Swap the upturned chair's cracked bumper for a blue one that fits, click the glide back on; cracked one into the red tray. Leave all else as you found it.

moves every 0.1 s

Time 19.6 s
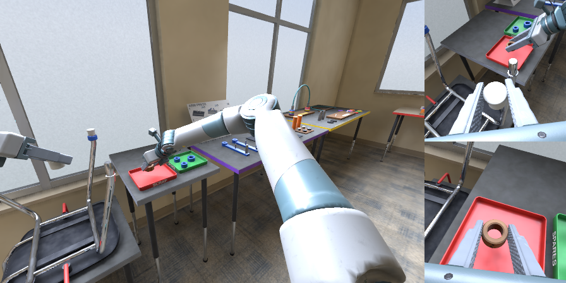C520 R422602436443566549565500576043e534526370 L390557365516562577598500480036e367569249

R500521500
R500524500
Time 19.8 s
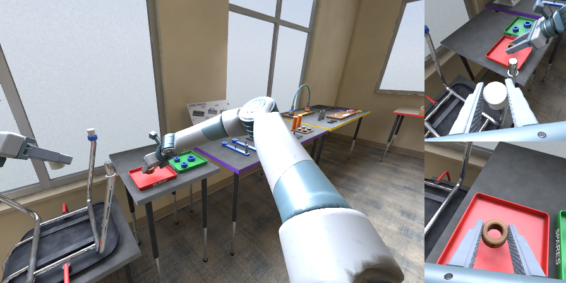C520 R422606436443566549565500576043e533528371 L390557365516562577598500480036e367568249

R500523500
R500519499
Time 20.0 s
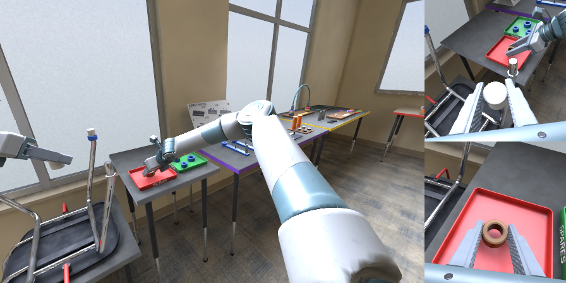C520 R422611436443566549565500576043e533530372 L390557365516562577598500480036e367568249

R500512498
R499509499500500500524
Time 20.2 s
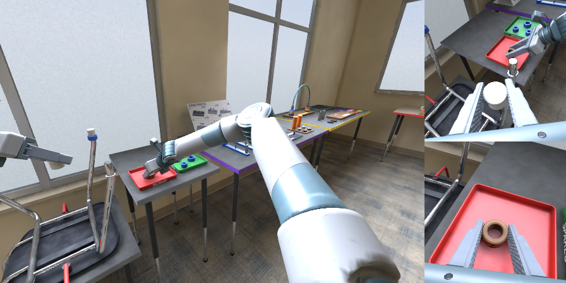C520 R422613436443566549565500576043e532532372 L390557365516562577598500480036e367568249

R499504499
hold
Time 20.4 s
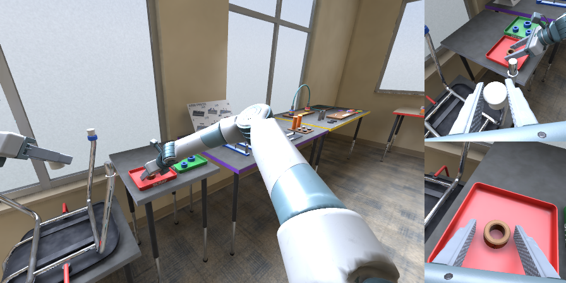C520 R422614436443566549565500576067e532533372 L390557365516562577598500480036e367568249

hold
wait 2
R502491497
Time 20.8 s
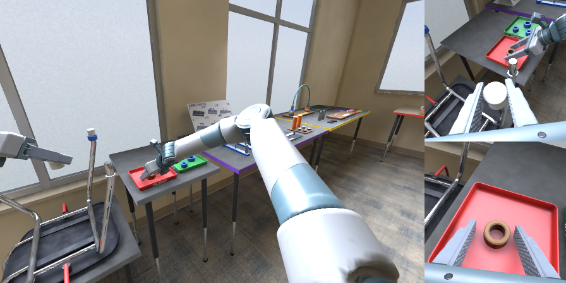C520 R422614436443566549565500576067e532533372 L390557365516562577598500480036e367568249

R505481495
R510468493500501500500
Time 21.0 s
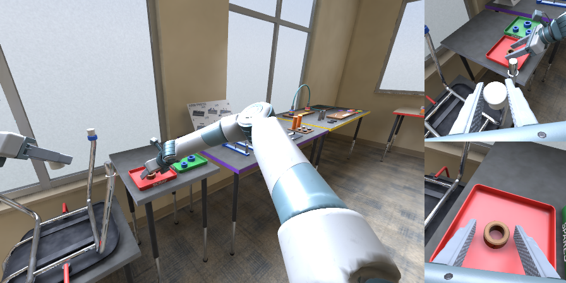C520 R423611436443566549565500576067e533532372 L390557365516562577598500480036e367568248

R516460493
R525464501500504501500
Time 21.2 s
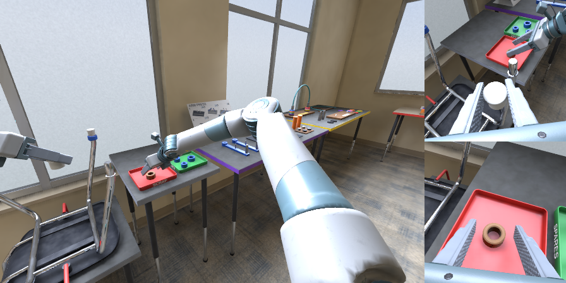C520 R425604435443566549566500576067e536528371 L390557365516562577598500480036e367568249

R534474512501506501500
R545488525501509501500
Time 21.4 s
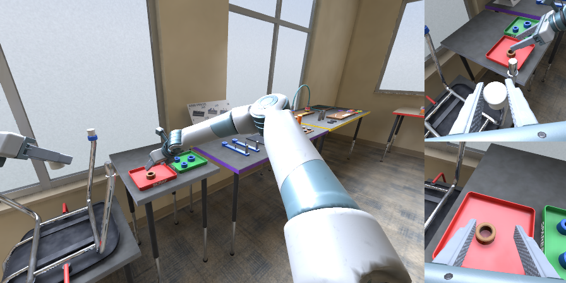C520 R431600437445565552568500573067e541526370 L390557365516562577598500480036e367569249

R552496533502511501500
R557499539502512501500
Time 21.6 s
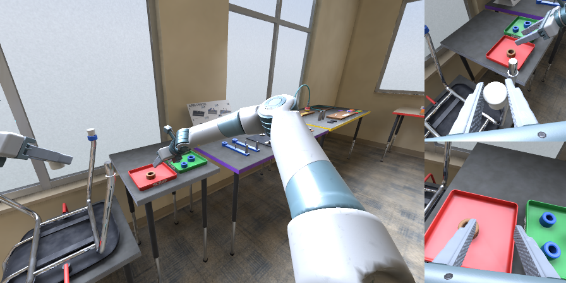C520 R440600443448564556573500568067e546526370 L390557365516562577598500480036e367569249

R560500541502513501500e524502498
R561500541502513501500e522502498
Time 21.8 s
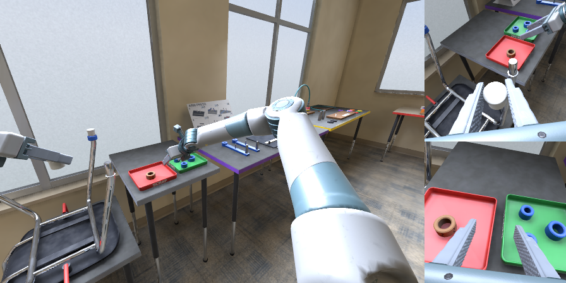C520 R447600448450564559576500564067e551527370 L390557365516562577598500480036e367569249

R559500540502513501500e521504498
R558501539502513501500e519510500
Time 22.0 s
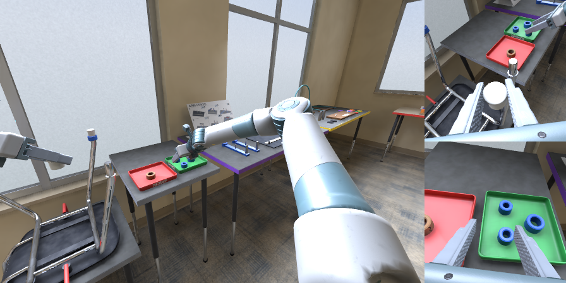C520 R460601457455563564582500557067e555528369 L390557365516562577598500480036e366569249

R554500537502512501500
R544500529502510501500
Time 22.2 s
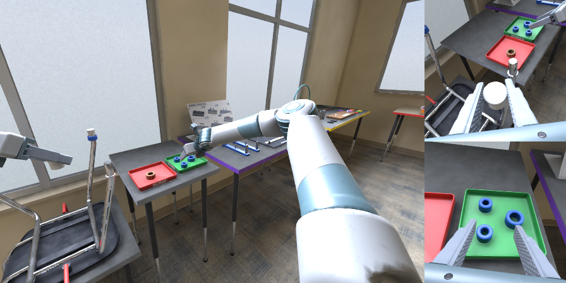C520 R469601463459562567586500552067e559529369 L390557365516562577598500480036e366569248

R532499520501508501500
R517499511
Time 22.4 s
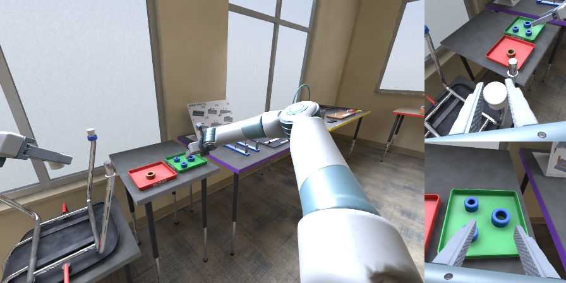C520 R473601466462561569588500548067e562530369 L390557365516562577598500480036e366569248

hold
hold
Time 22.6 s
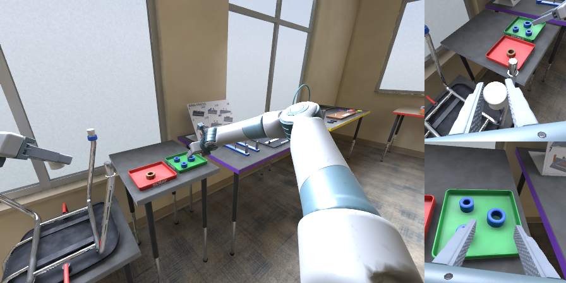C520 R475601467463561570588501547067e562531369 L390557365516562577598500480036e366569249

R501498499
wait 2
R497503503501500500494
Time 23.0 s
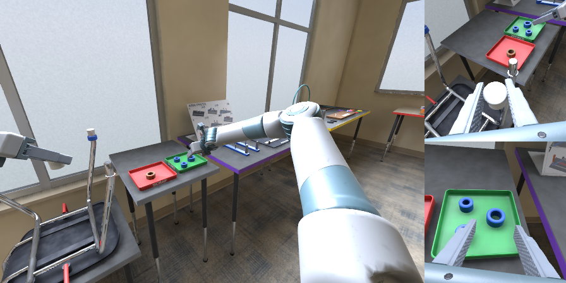C520 R475601467463561570588500547067e562531369 L390557365516562577598500480036e366569249

R494508510
R489516520
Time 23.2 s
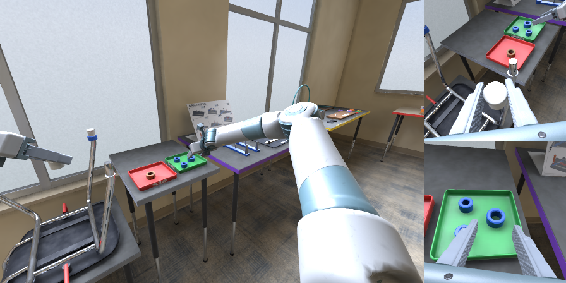C520 R474602469463561570588500547061e560531369 L390557365516562577598500480036e366569249

R486521528e452505510
R485522530
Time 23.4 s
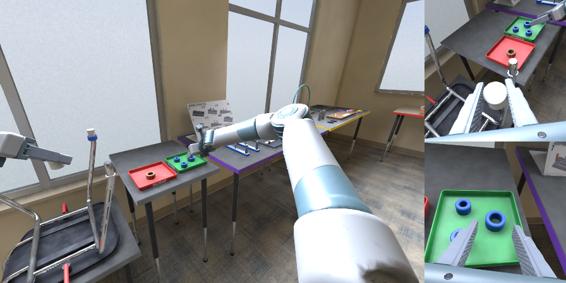C520 R472606473463561570588500547061e555532371 L390557365516562577598500480036e366569249

R486518527
R489514521501501500500
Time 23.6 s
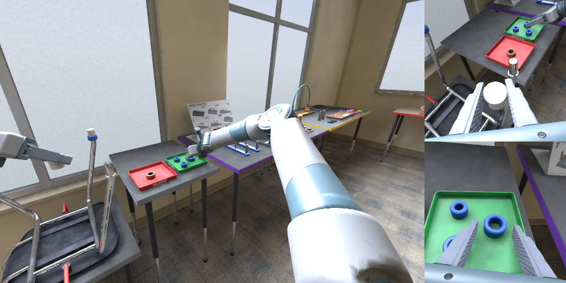C520 R470610478463561570588500547061e547533372 L390557365516562577598500480036e367569248

R492511515
R495507509
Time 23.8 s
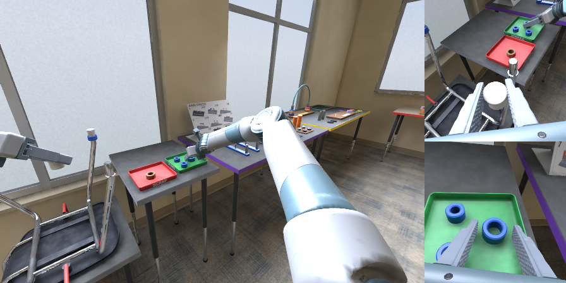C520 R468612481463561570589500546061e542535373 L390557365516562577598500480036e367569248

hold
hold
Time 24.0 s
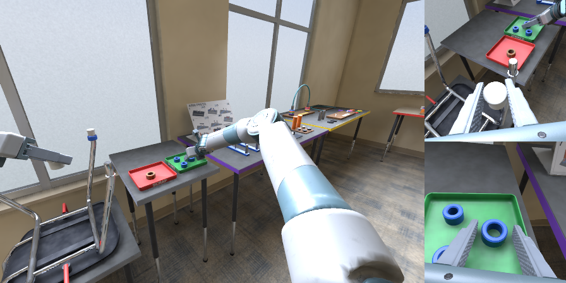C520 R467613483463561570589500546061e540537373 L390557365516562577598500480036e367569248

hold
hold
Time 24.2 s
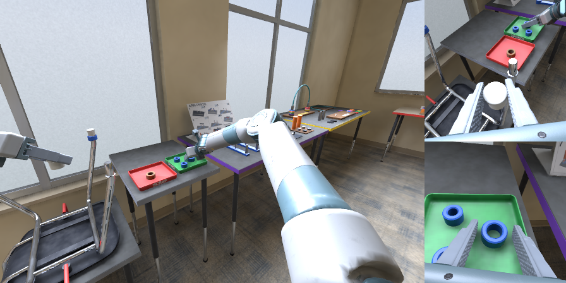C520 R467613483463560571589500546061e540537373 L390557365516562577598500480036e366569248

R500498497500500500460
R500498497500500500460
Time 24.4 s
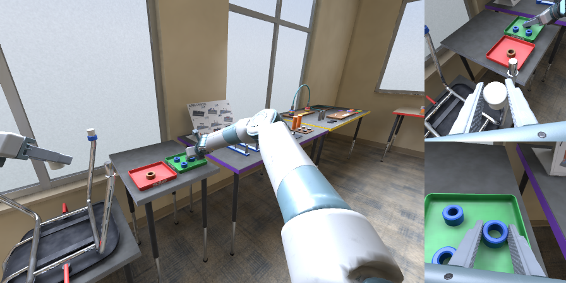C520 R467613483463561571589500546042e540537373 L390557365516562577598500480036e367569248

R500498497500500500460
R501498498500500500490
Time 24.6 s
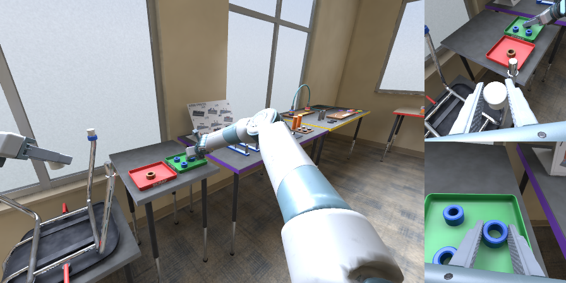C520 R467613483463561570589500546042e540536373 L390557365516562577598500480036e367569248

R501498498500500500490
R501498498500500500490
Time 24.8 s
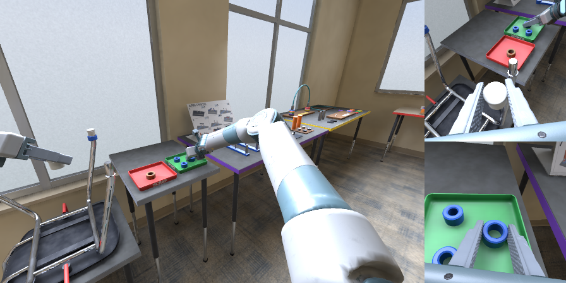C520 R467613483463561570589500546042e540536373 L390557365516562577598500480036e367569248

hold
R500499498
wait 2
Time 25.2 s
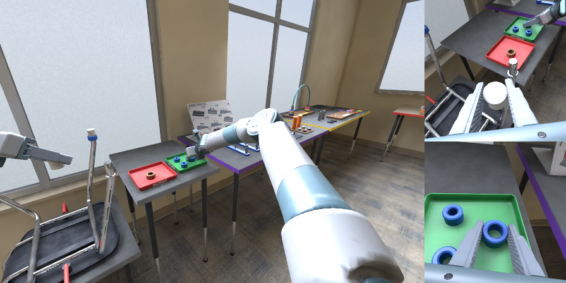C520 R467613483463561570589500546042e540537373 L390557365516562577598500480036e366569248

hold
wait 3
R500499496
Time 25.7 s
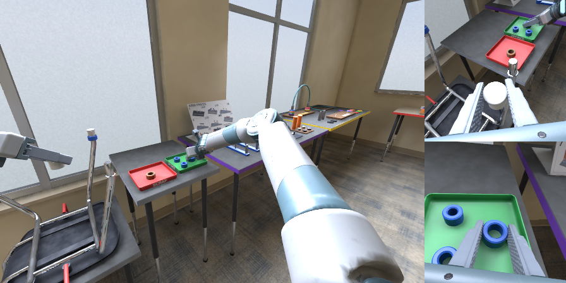C520 R467613483463561570589500546042e540537373 L390557365516562577598500480036e366569248

hold
hold
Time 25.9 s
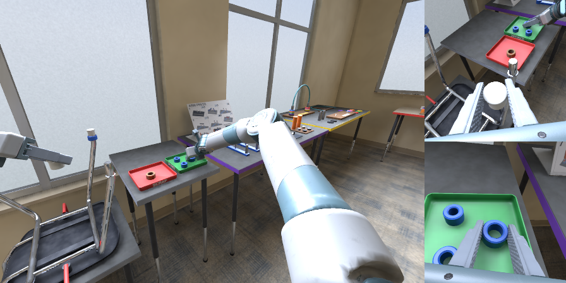C520 R467613483463561570589500546042e540536373 L390557365516562577598500480036e366569248

hold
hold
R500491498
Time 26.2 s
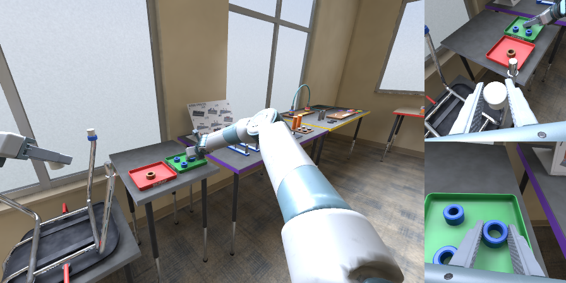C520 R467613483463561570589500546042e540536373 L390557365516562577598500480036e366569249

R500480497
R497464493500499500500
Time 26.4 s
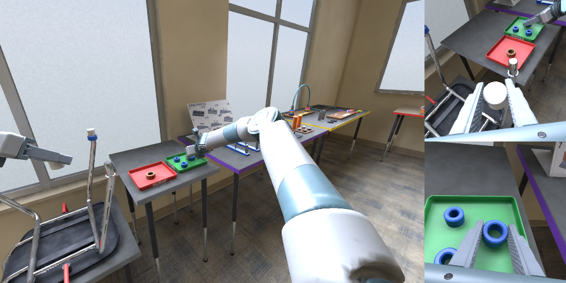C520 R467610482463561570589500546042e541535373 L390557365516562577598500480036e367569248

R493452487500498500500
R485450474500495500500
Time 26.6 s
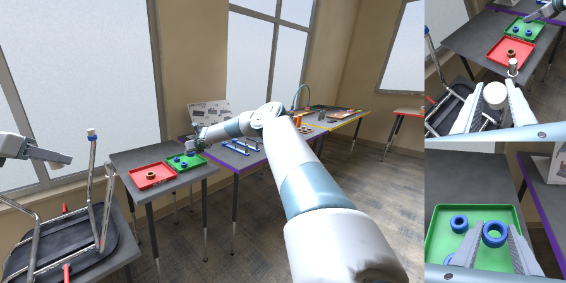C520 R466603481462561570588500547042e542531372 L390557365516562577598500480036e366569248

R476453462500493500500
R469460451500491500500
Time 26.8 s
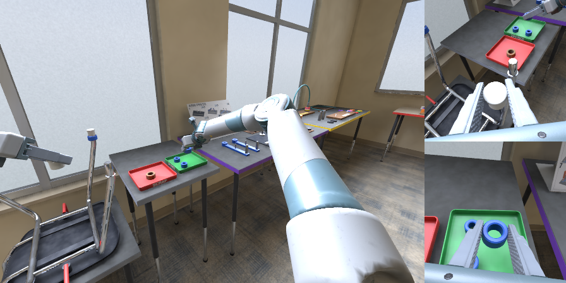C520 R462595474459561568586500551042e544526370 L390557365516562577598500480036e366569248

R465465446500490500500
R464469443500489500500
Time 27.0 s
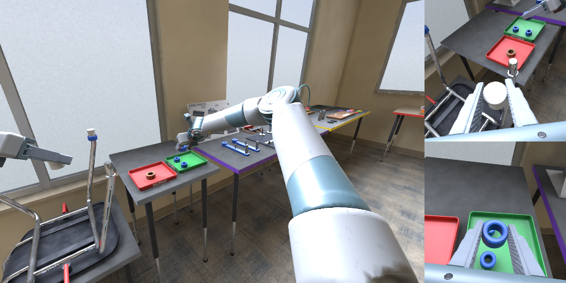C520 R458591468457561567584500555042e546521368 L390557365516562577598500480036e366569248

R463470442500488500500
R463470442500488500500
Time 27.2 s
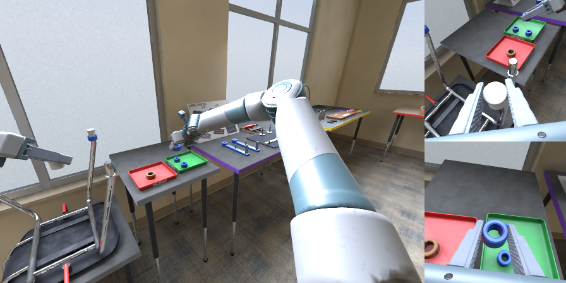C520 R452586459452560564580500560042e548516366 L390557365516562577598500480036e367569249

R463469442500488500500
R463469442500489500500
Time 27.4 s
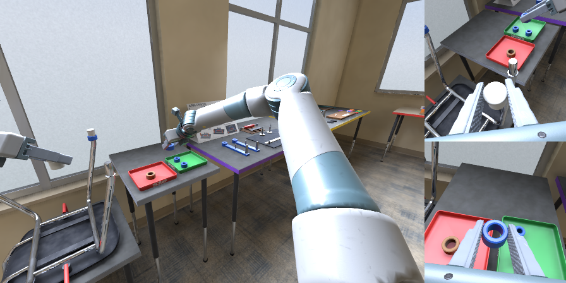C520 R445581450448560561576500565042e548513364 L390557365516562577598500480036e367569249

R463470442499489500500
R463470442499489500500
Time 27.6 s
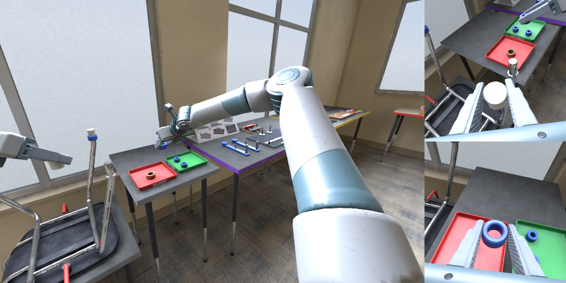C520 R438575438444561556571500571042e548509362 L390557365516562577598500480036e367569249

R463470442500488500500
R464470442500488500500e495491495
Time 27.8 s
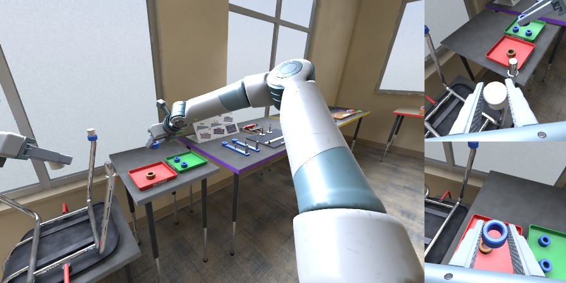C520 R432570429440560553566500575042e547505360 L390557365516562577598500480036e367569249

R464470441500488500500e494494497
R464472441500488500500e491493496
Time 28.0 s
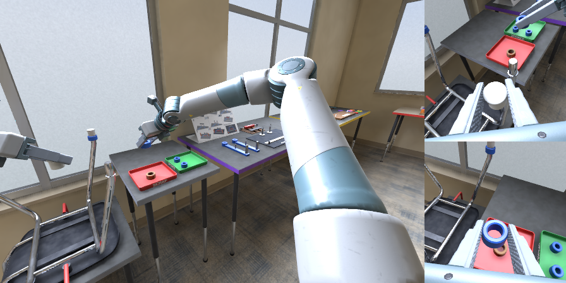C520 R426566419437561548561500579042e547504359 L390557365516562577598500480036e367569249

R463474441500488500500e487494497
R462481439500489500500e484498500
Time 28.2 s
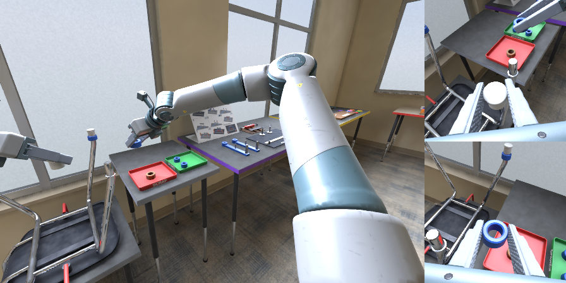C520 R419561410434561544555500583042e545502358 L390557365516562577598500480036e367568249

R462490439500489500500e480500502
R465500444500491500500e480507506
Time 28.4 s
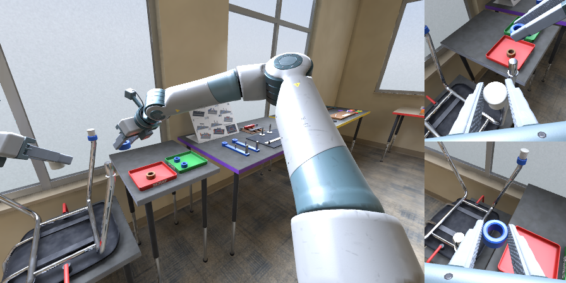C520 R413560400432561540550499586042e543502358 L390557365516562577598500480036e367569249

R471507453500492500500e480510507
R479512465
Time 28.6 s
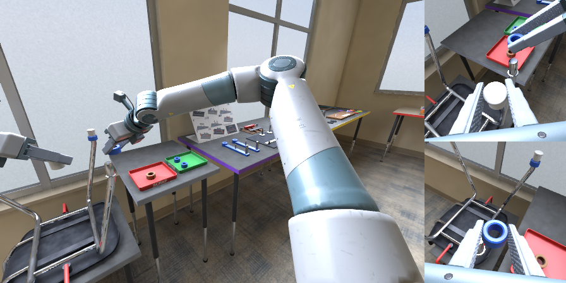C520 R408562393430561538547499588042e539503359 L390558365516562577598500480036e367569249

R486514476
R492510485
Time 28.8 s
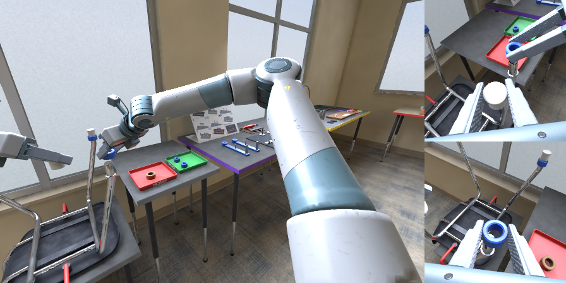C520 R406564389430561537546499589042e537504360 L390557365516562577598500480036e367569249

R496505493499499501500
R499501497
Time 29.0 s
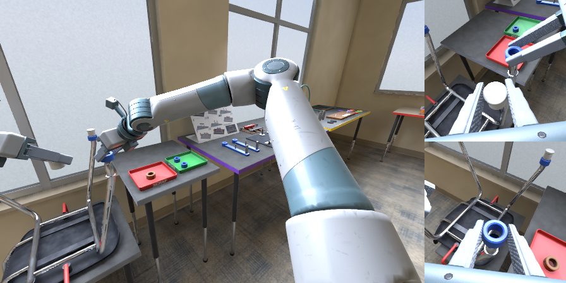C520 R405565388429561536545500589042e536504360 L390557365516562577598500480036e367569249

hold
hold
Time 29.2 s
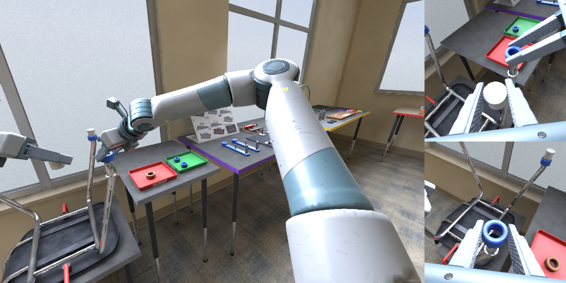C520 R405565388429561535545501589042e536504360 L390557365516562577598500480036e367569249

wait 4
R500498500
hold
